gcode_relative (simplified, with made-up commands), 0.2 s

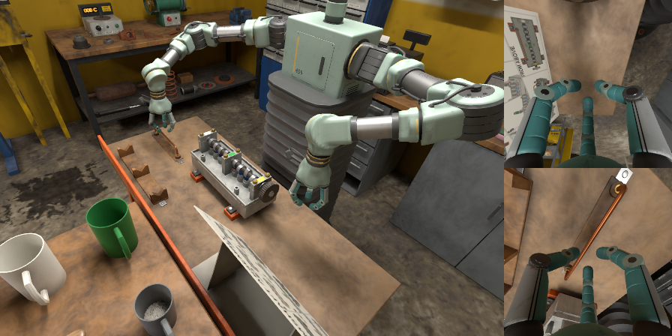R 503 -421 102, 0 0 -100, -100 0 0, 30, tips 0 -23 147, 20 12 147, -20 11 147. L 399 309 201, -1 1 -100, -85 -53 0, 25, tips 0 20 147, 18 -10 146, -18 -10 147. Base. Camera 885 609 780, -50 -57 -65, -77 63 5

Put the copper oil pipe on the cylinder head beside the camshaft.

T1 G91 G1 X-0.3 Y0.3 Z-16.4 A0.0 B0.0 C-0.3 S29.4
